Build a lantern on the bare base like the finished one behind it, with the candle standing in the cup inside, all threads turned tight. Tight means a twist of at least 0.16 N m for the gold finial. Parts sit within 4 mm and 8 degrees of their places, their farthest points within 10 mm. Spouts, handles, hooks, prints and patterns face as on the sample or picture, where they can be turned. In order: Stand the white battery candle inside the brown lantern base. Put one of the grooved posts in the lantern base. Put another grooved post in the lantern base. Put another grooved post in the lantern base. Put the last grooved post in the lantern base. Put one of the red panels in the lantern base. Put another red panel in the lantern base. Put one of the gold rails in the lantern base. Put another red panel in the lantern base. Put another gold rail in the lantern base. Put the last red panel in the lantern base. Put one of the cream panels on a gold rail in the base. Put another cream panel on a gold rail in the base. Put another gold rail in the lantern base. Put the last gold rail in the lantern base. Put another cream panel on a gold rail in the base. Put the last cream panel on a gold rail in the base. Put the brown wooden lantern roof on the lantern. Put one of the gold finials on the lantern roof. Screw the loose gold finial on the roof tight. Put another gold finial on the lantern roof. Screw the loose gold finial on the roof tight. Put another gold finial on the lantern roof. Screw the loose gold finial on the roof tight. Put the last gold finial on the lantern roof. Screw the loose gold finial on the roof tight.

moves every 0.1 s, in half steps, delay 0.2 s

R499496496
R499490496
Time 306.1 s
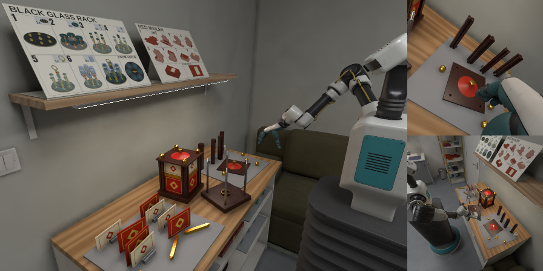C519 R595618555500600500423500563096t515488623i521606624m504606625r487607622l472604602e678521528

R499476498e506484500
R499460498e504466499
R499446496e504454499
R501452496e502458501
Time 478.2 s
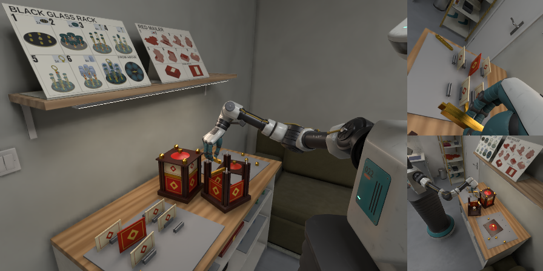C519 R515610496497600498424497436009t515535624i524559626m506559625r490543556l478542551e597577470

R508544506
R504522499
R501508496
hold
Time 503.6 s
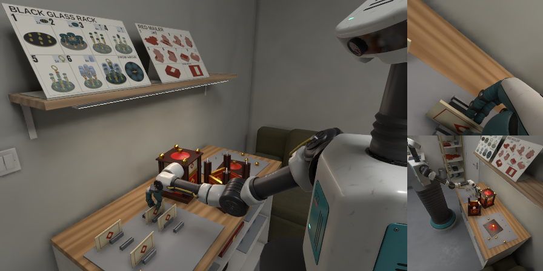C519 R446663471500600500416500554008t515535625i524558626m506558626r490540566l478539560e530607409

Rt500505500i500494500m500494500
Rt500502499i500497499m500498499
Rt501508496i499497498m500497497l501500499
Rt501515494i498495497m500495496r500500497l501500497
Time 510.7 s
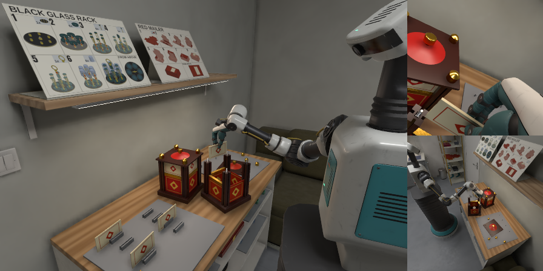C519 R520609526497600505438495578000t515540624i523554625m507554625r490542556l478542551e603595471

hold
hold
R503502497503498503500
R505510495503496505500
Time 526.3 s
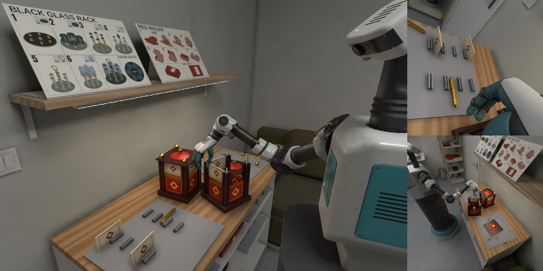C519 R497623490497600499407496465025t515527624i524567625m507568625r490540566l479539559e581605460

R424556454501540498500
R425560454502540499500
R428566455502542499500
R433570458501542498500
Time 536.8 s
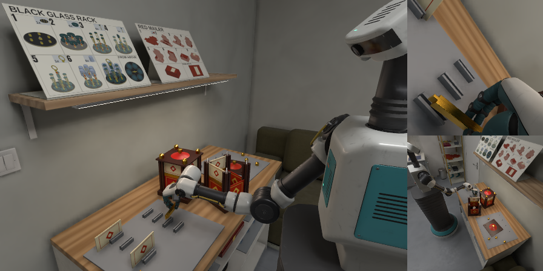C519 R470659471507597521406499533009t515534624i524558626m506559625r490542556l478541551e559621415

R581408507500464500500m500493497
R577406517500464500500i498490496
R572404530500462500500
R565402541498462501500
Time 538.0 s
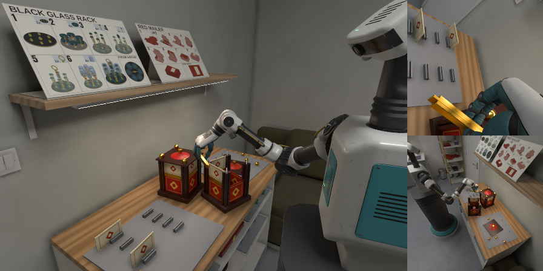C519 R501610498489597520407497463009t515535624i524558626m506559625r490543556l478541551e590599467

R497492521500494500500
hold
Rt502513496i498492497m500494498r500501500
Rt502511497i499493498m500495498
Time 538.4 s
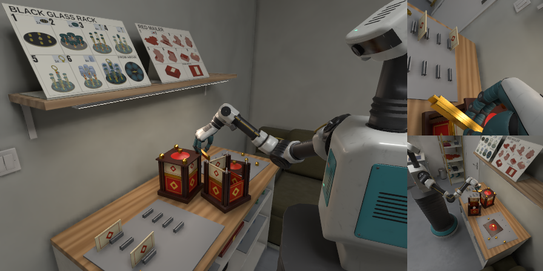C519 R500608505488597519410497457009t515535624i524558626m506559625r490543556l478541551e586595469

hold
B499499498
Rt501512496 B494495490
B485489478
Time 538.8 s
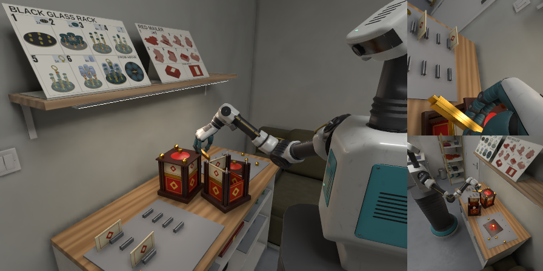C519 R500608505488597519410497457009t515534624i525558626m507559625r490543556l478541551e586595469

B479485469
B477484467
Rt502513496i498492497m499494497 B481486472
Rt502515495i498491497 B489492484
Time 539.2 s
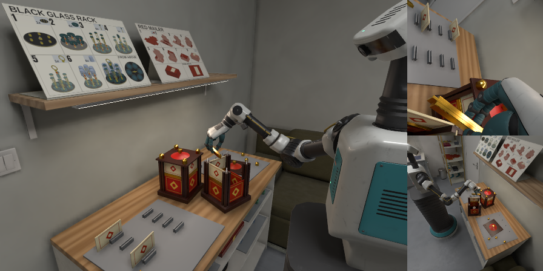C519 R523608514489597520407497464009t515534624i525558626m507559625r490543556l478541551e606595472

Rt502517494i498490496m499493497
R480500493501498498500
hold
hold
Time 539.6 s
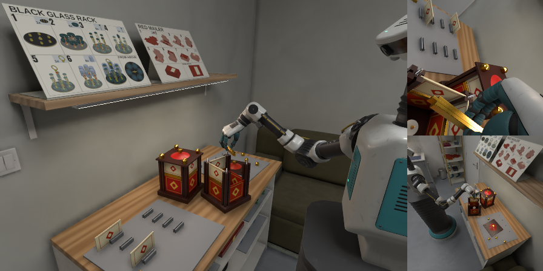C519 R530607516490597520406497467009t515534624i525557626m506559625r490543556l478541551e610596471

Rt502514495i498492497m500494497
Rt502512497i498493498m500495498
hold
R497494495t502513496
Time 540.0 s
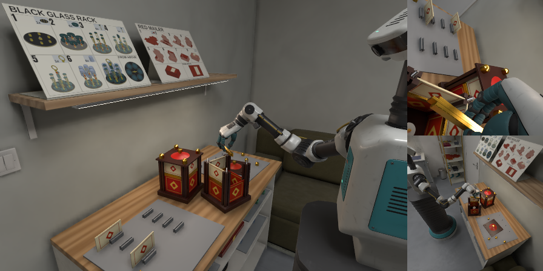C519 R530608517490597520406497466009t515534624i525558626m506559625r490543556l478541551e612595472

Rt502515495i498492497m500494498
Rt503517494i498491496m499493497
Ri498490496
R504490499
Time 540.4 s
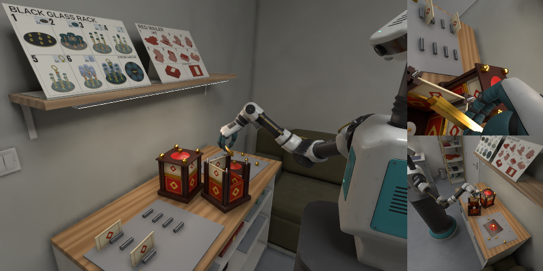C519 R529608517490597520406497466009t515534624i524558626m506559625r490543556l478541551e611595472

R506478500500496500500
R514460505500492500500
R522440511500488500500
R540444525501484502500
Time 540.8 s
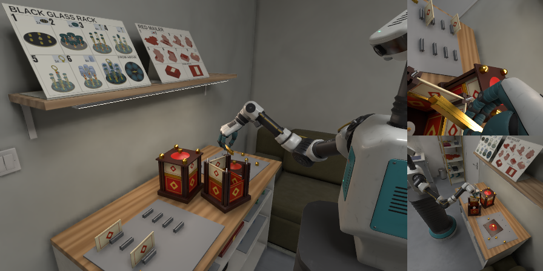C519 R531604517489597520407497464009t515534624i525558626m506559625r490543556l478541551e611593473

R557468536501480502500
R558518538498478501500
R542568526498478501500
R522594511498480501500
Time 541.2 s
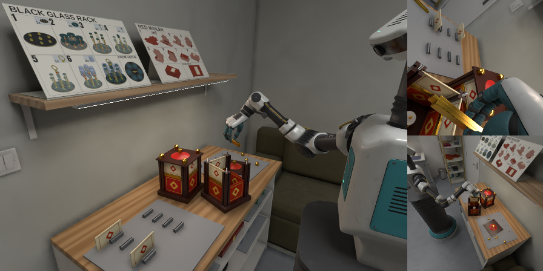C519 R540599524486597518412496452009t515534624i525558626m506559625r490543556l478541551e616585477

R509590502500482500500t502511497i498493498m500495498
R501568498500486500500
R501544498502490499500t502511496
R501522498t502513496i498492497
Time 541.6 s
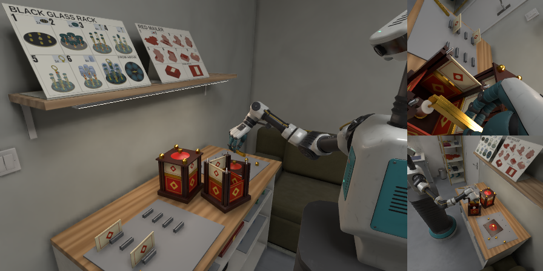C519 R543617526484597515419496442009t515534625i524558626m506559625r490543556l478541551e617589475

R503506497500498500500t501512496
hold
hold
hold
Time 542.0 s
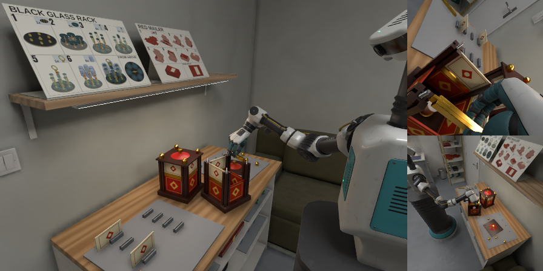C519 R543620526483597515420496440009t515534624i523558626m506559625r490543556l478541551e616590475

hold
hold
hold
R501494496
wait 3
R499500496502502499500
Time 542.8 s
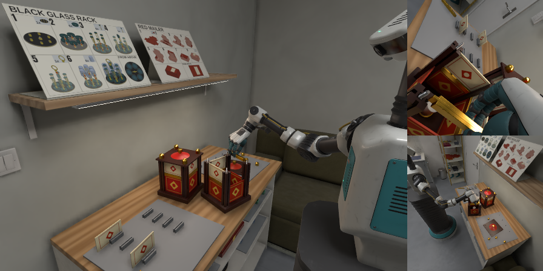C519 R543620526483597515420496440009t515534624i523558626m506559625r490543556l478541551e616590475

R499504496503502497500
R499506496
R501506496
R501506498
R501506498
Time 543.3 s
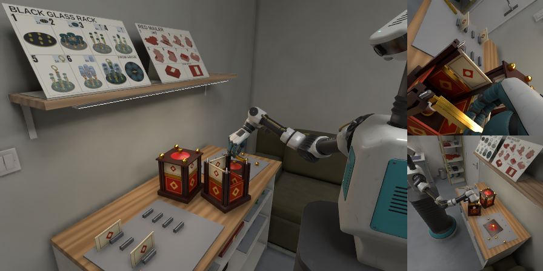C519 R542622526485597517420498440009t515534624i523558626m506559625r490543556l478541551e616591474

R501502496
R501500496
hold
hold
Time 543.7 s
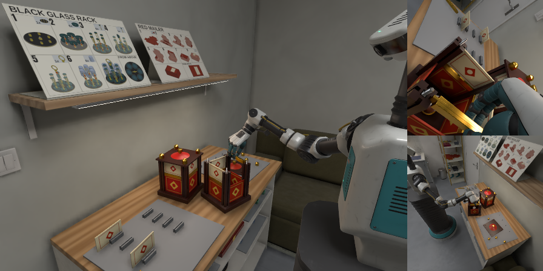C519 R542623526485597517420497440009t515534624i523558626m506559625r490543556l478541551e616592474

hold
R501506496
R501518496
R501542498
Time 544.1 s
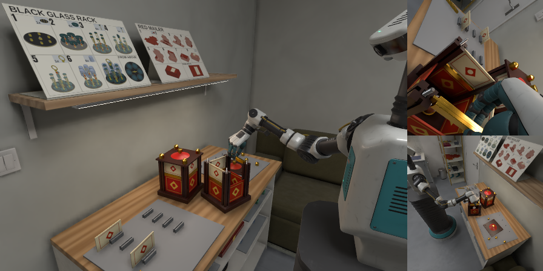C519 R542624526485597517420497440009t515534624i523558626m506559625r490543556l478541551e616592474

R501558498
R501564498
R501556496
R501542498
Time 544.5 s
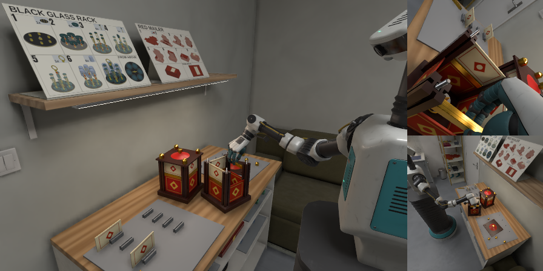C519 R542635526485597516420497440009t515534624i523558626m506559625r490543556l478541551e615595472

R501530496
R501522498
R501516498
R501508498
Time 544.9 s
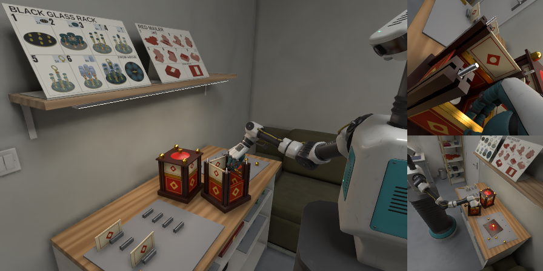C519 R542643526485597516420497440009t515534624i523558626m506559625r490543556l478541551e614597470

R501500496
Ri499493498
hold
hold
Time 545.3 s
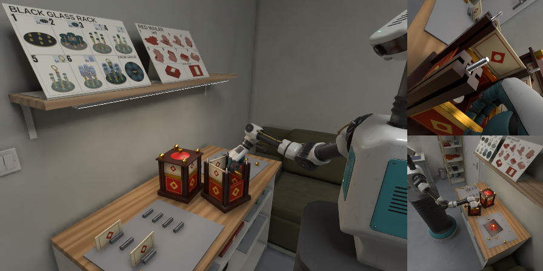C519 R542644526485597517420498440009t515534624i524558626m506559625r490543556l478541551e613598470

Rt501506499i500497499m500497499
Rt499500500i499500500m500499500
Rt500498500i500502500m500502500
R501496498t500496500i500504500m500504500
Rt501494499i500508499m500507499r500499502l500499501
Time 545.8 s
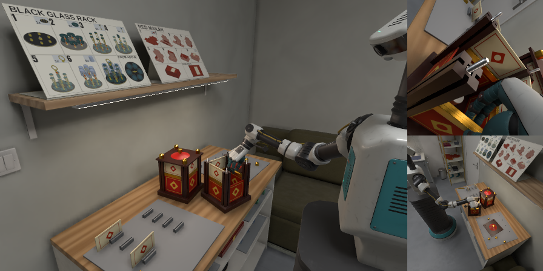C519 R542644526485597516420498440012t514532625i523559626m506560626r490543556l478541551e613598470

Rt501496500m500505500r500496504l501497503
Ri500504500r500499505l501498505
Rr500499503
Rr500501504
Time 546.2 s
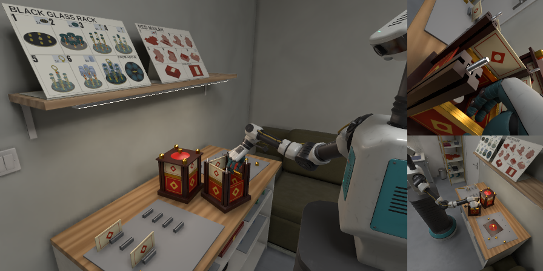C519 R542644526485597516420498440024t515527624i523566625m506566625r490540559l479539554e613598470

Rr500500504l500500502
R501488498
R501478498l500500502
R501458498r500500502
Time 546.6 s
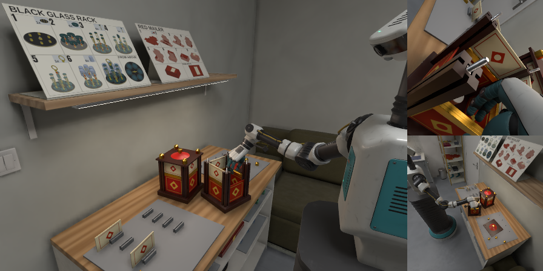C519 R542644526485597516420498440024t515527625i524566626m506566625r490541564l478539557e613598470

R501436498r500499501l500500502
R501412498r500499501
R501394496
R490398478t500499500i500501500m500501500
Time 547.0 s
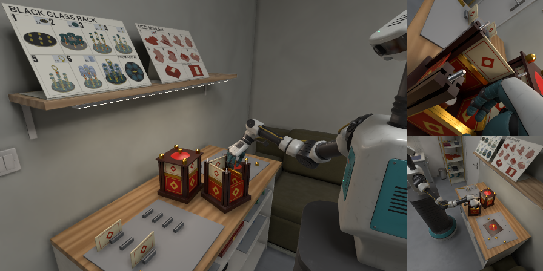C519 R542633526485597517420498440024t515527625i524566626m506566625r490540566l478539559e615595472

R468418449498502499500
R446448423495502497500
R434472408495502495500
R430488403497500495500
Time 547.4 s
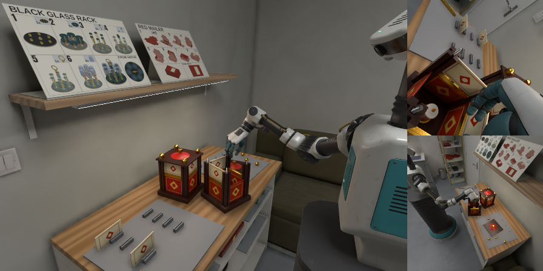C519 R537617518486598516419497441026t515526625i524567626m506567625r490540566l478539559e614593473

R430498403497500495500
R430504403495500495500
R432512402
R433522404495500497500
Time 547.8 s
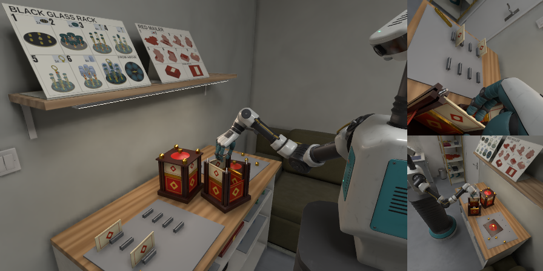C519 R523616499489599513419499442026t515526625i524567626m506567625r490540566l478539559e602602465

R436534407495502495500
R439544413495502495500
R445558417497500495500
R451572426497500497500
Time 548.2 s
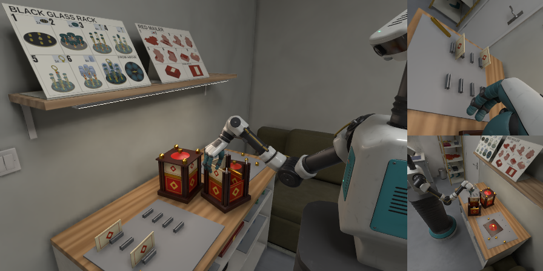C519 R510623481492599509418499442026t515526625i524567626m506567625r490540566l478539559e588610451

R459588439495500497500
R470590456495502497500
R482586472497502497500
R491570484
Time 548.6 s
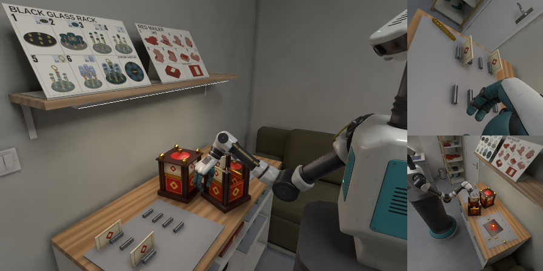C519 R501640469495600506418499443026t515526625i524567626m506567625r490540566l478539559e581616438

R497548490499500498500
R499524496
hold
R499498498
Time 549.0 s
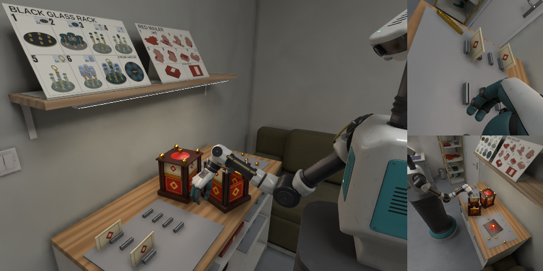C519 R500651467497600505418500443026t515526625i524567626m506567625r490540566l478539559e581617435

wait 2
R501496498 B500502500
B499510500
B499521500
B499532499
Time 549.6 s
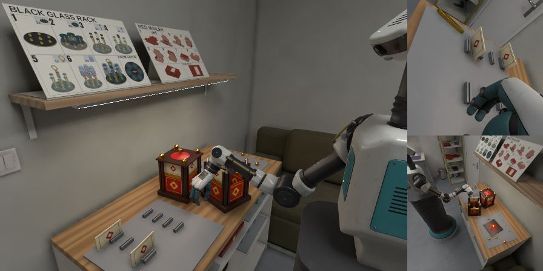C519 R499651467496600505418500443026t515526625i524567626m506567625r490540566l478539559e580617433

B499541499
B498549500
B498555500
B498559499
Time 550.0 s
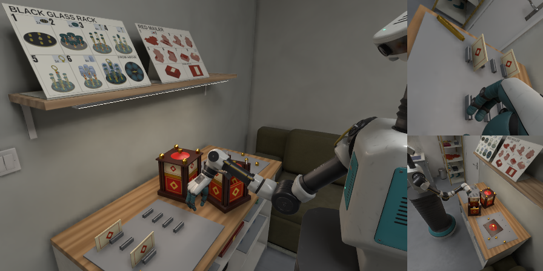C519 R493651453496600505418500443026t515526625i524567626m506567625r490540566l478539559e573617417

B498560499
B498559500
B498558500
B498554499
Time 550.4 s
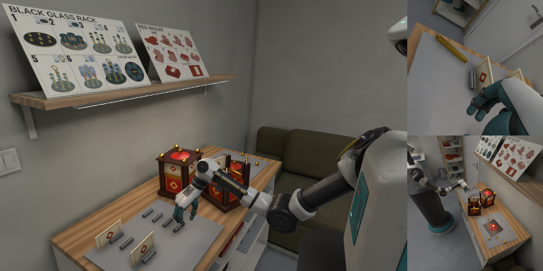C519 R483651430497600505418500443026t515526625i524567626m506567625r490540566l478539559e563617394

B498547499
B498539500
B498530500
B499518500
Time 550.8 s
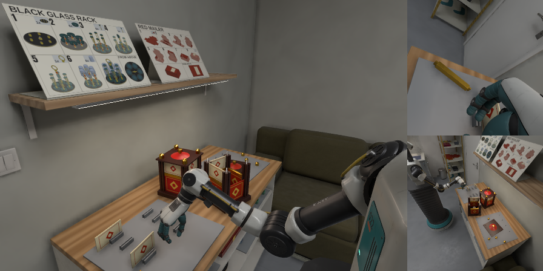C519 R474651410497600505418500443026t515526625i524567626m506567625r490540566l478539559e555617375

B500508500
hold
hold
hold
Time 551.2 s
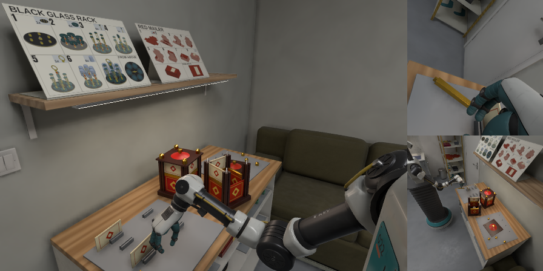C519 R471651403497600505418500443026t515526625i524567626m506567625r490540566l478539559e553617371

hold
hold
hold
hold
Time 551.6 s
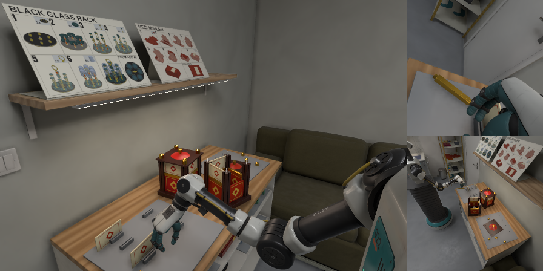C519 R471651404496600505418500443026t515526625i524567626m506567625r490540566l478539559e552617370

hold
R498492492
R491488484
R478496464498500499500
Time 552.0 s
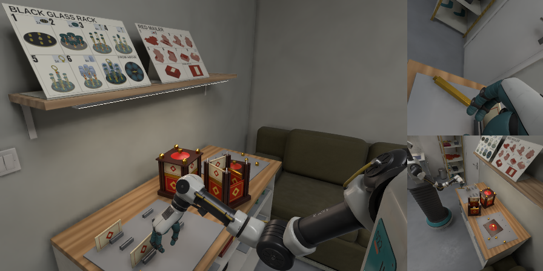C519 R471651404497600505418500443026t515526625i524567626m506567625r490540566l478539559e552617370

R466512449
R455534433495500497500
R452550428495502497500
R458556437497502497500
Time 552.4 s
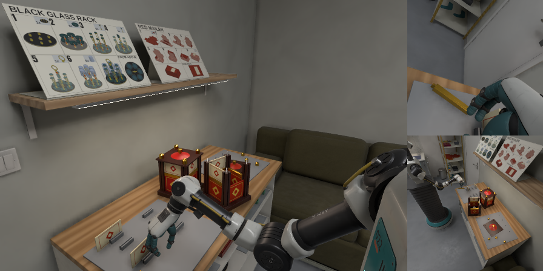C519 R466653397497600503418500443026t515526625i524567626m506567625r490540566l478539559e547617364

R468552449498500499500
R481540468498500499500
R491526484
R498512494
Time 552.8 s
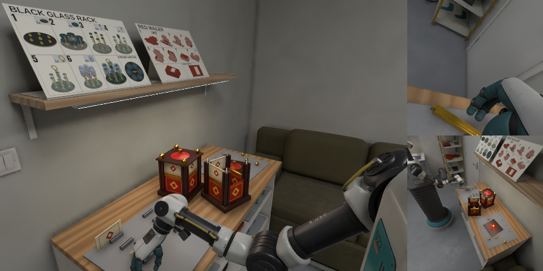C519 R458664385500600500417500444026t515526625i524567626m506567625r490540566l478539559e542615357

hold
hold
hold
R499502498t500501500i500499500
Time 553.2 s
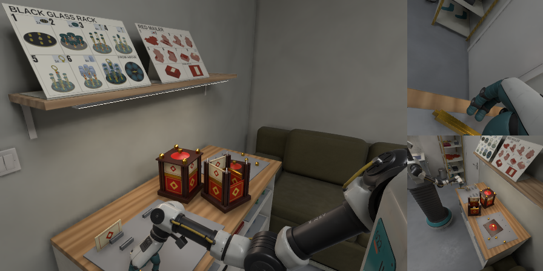C519 R457667384500600500417500444026t515526625i524567626m506567625r490540566l478539559e541615357

R498512499500498500500t500506499i500496499m500498499
R498524499t500503500i500497500m500497500
R499532498t501506498i500497499m500497499
R499528498t500499500i500501500m500501500
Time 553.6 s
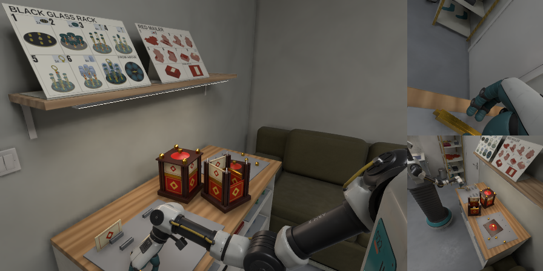C519 R457669384500600500418500443020t515530624i524565625m506565625r490540566l478539559e541614358

R499518498t500504499i500498499m500499499r500500499l501500499
R499508498t500501501i500497501m500497501r499500500l501500500
R501502498t500502501r500500501
Rt500502501i500496501m500496501r500500501
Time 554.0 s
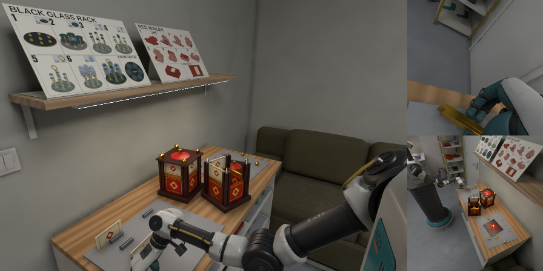C519 R456674384500600500418500443015t515533624i524563625m506564625r490540565l479539559e540614358

Rt500504500i500494500m501495500
Rt500505500i500493499m501495500
Rt500502499i500496499m500499499
Rt500509497i499495498m499497498r500500499l500500499
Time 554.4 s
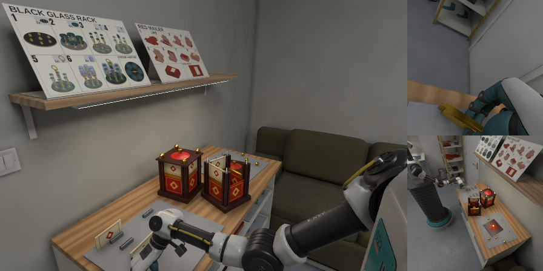C519 R456674384500600500418499443011t515533625i524559626m507559626r490540566l479539559e540614358

R503494497t501515495i498492497m499494497r500500497l500500497
R503482497t502519493i498490496m500492496l501500497
R505462505502502499500t502518494r500500497
R512438515500508500500m499491496r500500497l501501497
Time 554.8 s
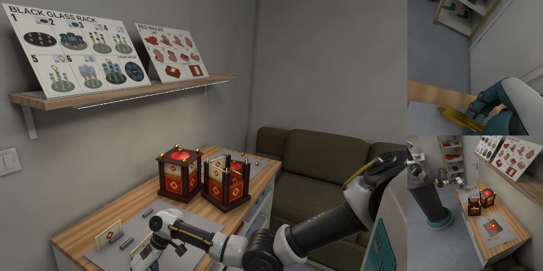C519 R457673384500600500418500443009t515535624i524558626m506559625r490540564l479539557e540614358

R525422533500516500500r500500497
R541418553500522500500r500500497l500500498
R551418567500526500500t503518494m500492497r500500497l500500498
R558420576500530500500
